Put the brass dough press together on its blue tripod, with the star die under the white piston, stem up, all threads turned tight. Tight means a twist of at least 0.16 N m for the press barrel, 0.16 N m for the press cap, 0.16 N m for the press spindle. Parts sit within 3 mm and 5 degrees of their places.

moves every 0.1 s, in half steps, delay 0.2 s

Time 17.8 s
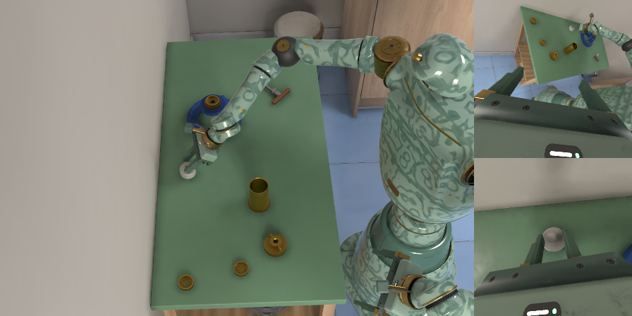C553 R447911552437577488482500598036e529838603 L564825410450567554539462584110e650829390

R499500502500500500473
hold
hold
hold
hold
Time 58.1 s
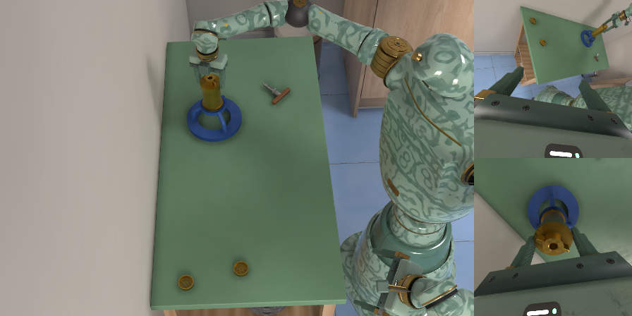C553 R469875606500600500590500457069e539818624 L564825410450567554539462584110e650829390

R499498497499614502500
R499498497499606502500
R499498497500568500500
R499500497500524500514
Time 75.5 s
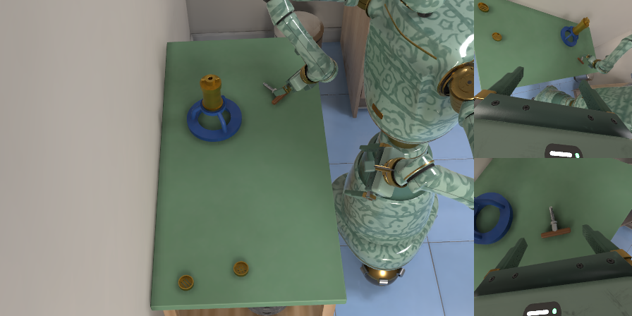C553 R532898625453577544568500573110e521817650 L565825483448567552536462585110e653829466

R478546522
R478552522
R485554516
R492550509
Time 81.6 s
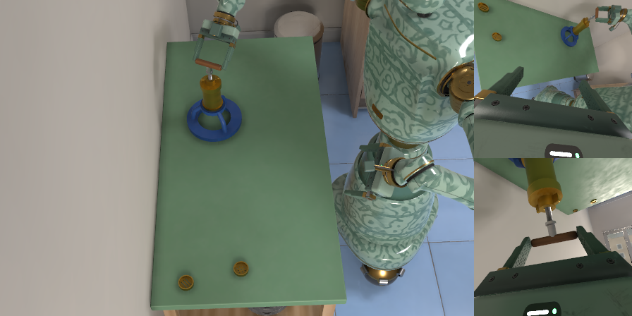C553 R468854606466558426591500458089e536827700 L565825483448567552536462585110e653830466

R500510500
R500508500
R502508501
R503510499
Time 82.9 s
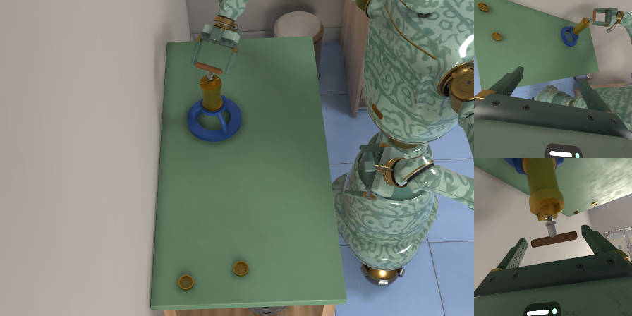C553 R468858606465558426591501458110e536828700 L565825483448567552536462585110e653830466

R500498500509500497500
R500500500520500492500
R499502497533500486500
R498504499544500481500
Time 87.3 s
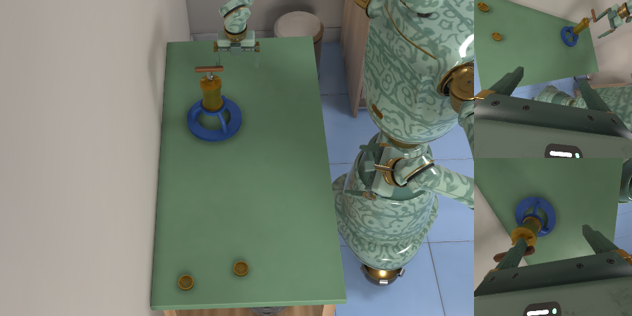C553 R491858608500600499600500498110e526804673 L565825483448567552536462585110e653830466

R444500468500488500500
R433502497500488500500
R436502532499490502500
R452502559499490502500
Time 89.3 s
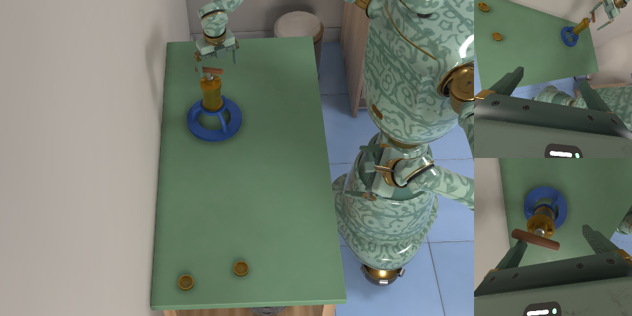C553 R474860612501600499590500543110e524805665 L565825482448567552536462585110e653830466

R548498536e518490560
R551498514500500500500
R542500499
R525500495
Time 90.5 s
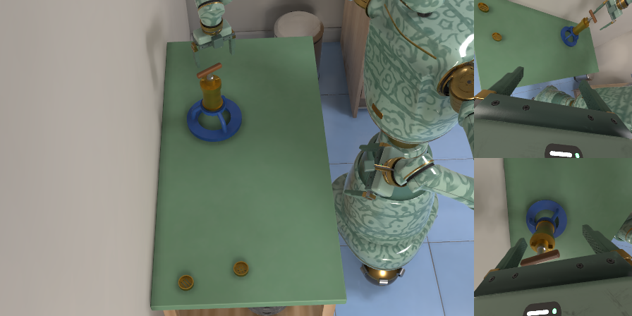C553 R471860618500600499590500544110e525804670 L565825483448567552536462585110e653829466

R501498455
R509498472
R506500487500500500500
R502500497
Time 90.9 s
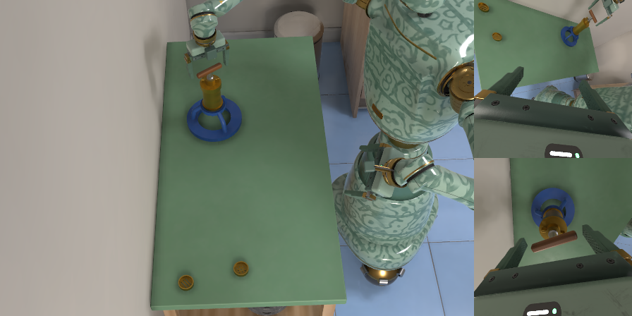C553 R468860606500600499590501544110e523806654 L565825483448567552536462585110e653829466

hold
hold
R502498501500486500500
R502498501500472500468
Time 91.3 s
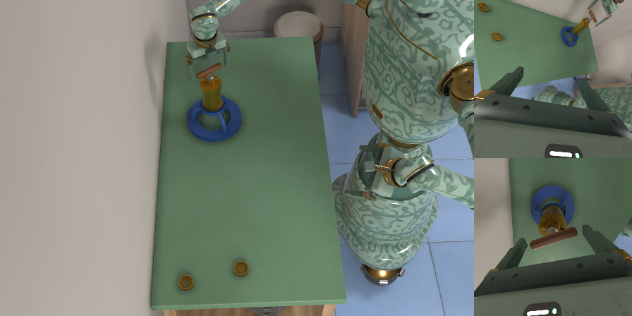C553 R468860605500600499590500544110e523806654 L565825483448567552536462585110e653829466

R500498500500480500500
hold
hold
hold
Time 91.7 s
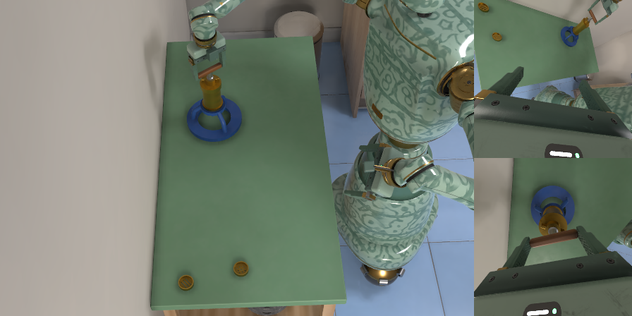C553 R468860605500600499584500555089e523805653 L565825483448567552536462585110e653829466

hold
R502500501500540500500
R502500501500578500500
R502500501500586500500
R502500501500580500500
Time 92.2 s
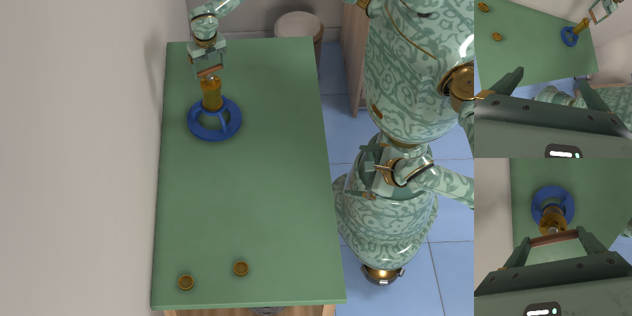C553 R468860605500600499596500529089e523806653 L565825483448567552536462585110e653829466

R502500501500570500500
R502500501500558500500
R502500501500548500500
R502500501500540500500
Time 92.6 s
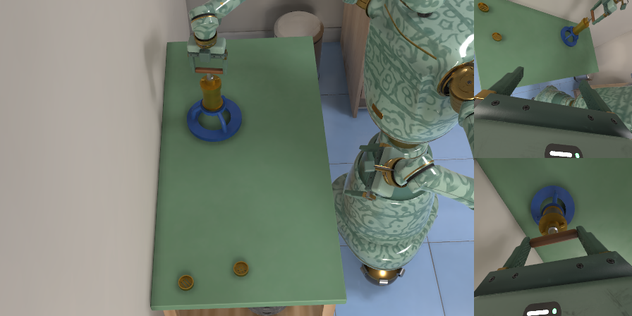C553 R468860605500600499598500482089e523806654 L565825483448567552536462585110e653829466

R502500501500530500500
R502500501500520500500
hold
R502498501500504500500
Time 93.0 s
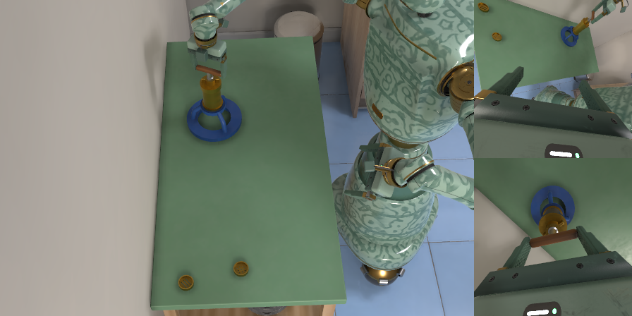C553 R468860605500600499590499456089e523807654 L565825483448567552536462585110e653829466

hold
hold
R502498501500502500521
R500498500
hold
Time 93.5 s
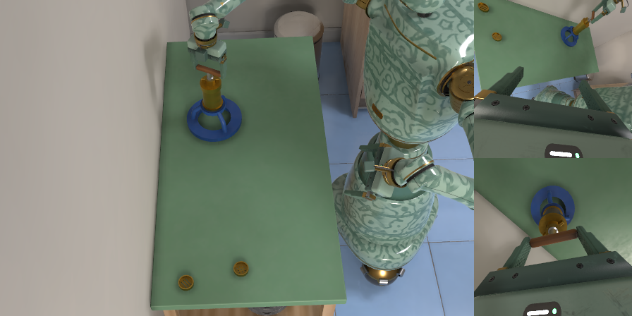C553 R468860605500600499589499455094e523807654 L565825483448567552536462585110e653829466

hold
hold
hold
R502480501499500502500
R503458502499500504500
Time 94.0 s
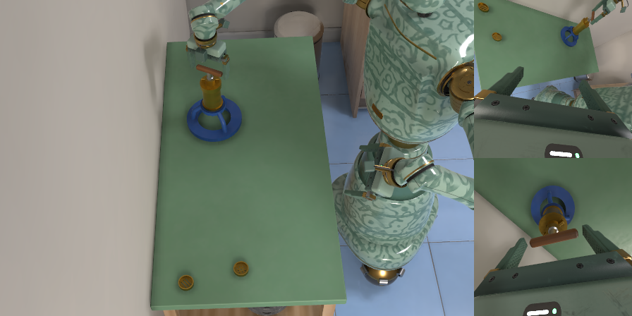C553 R468860605500600499589499454110e523807654 L565825483448567552536462585110e653829466

R516432505497500512500
R532420514493500517500
R557430523491500525500
R576448531487500530500
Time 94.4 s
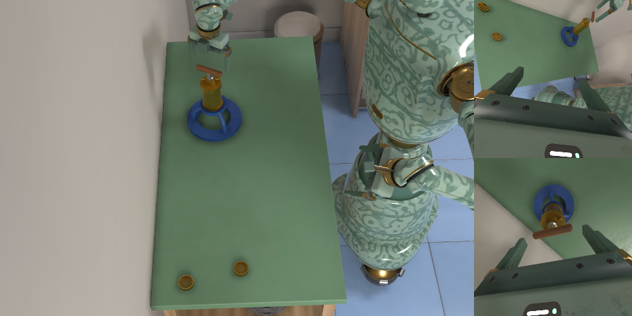C553 R471847606492600496589506454110e525800661 L565825482448567552536462585110e653829466

R577462529487500530500
R569470526490500527500
R553478518492500519500
R534484513495500511500e519496534
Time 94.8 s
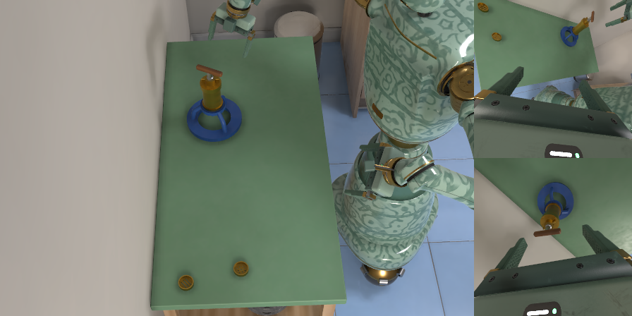C553 R487838612470595488586522453110e532798684 L565825483448567552537462585110e653829466

R517492507
R506498502
hold
R500500500500500500500
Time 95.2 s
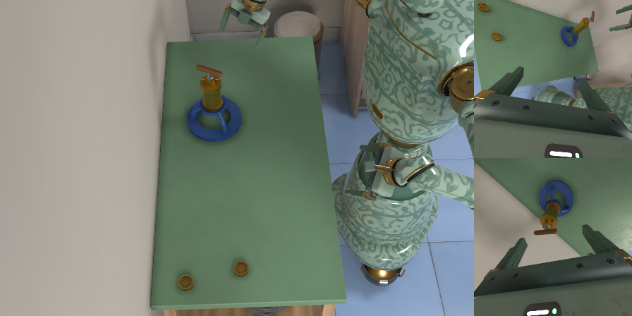C553 R492836614465593486584525452110e535798689 L565825483448567552536462585110e653829466

hold
hold
hold
hold
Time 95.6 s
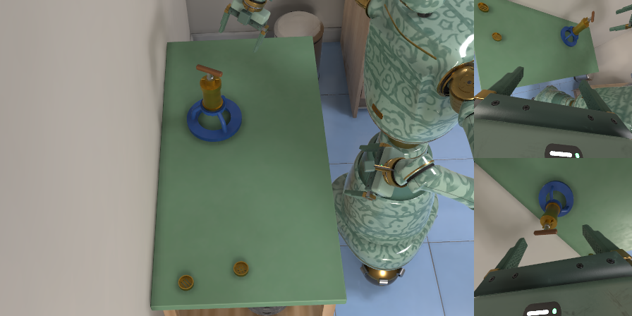C553 R492836614465593486584525452110e534798689 L565825483448567552536462585110e653829466

hold
hold
hold
hold
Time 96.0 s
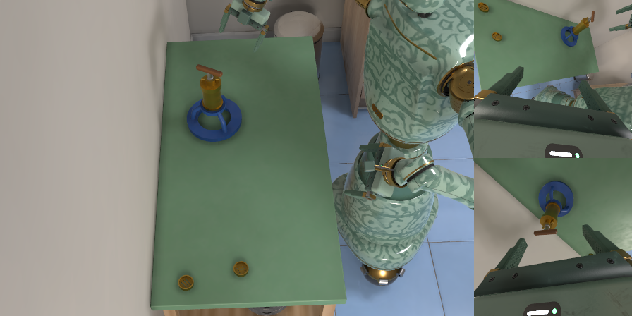C553 R491836614465593486584525452110e534798689 L565825483448567552536462585110e653829466

hold
hold
hold
hold
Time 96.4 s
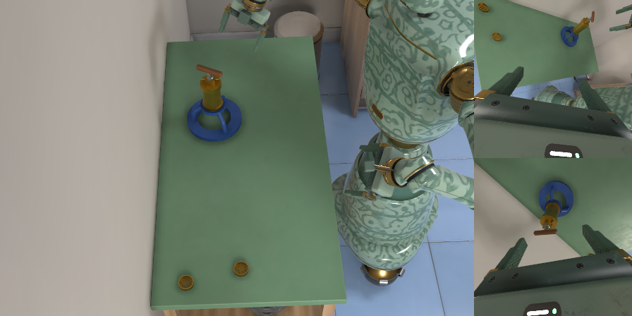C553 R491836614465593486584525452110e534798689 L565825483448567552536462585110e653829466

done
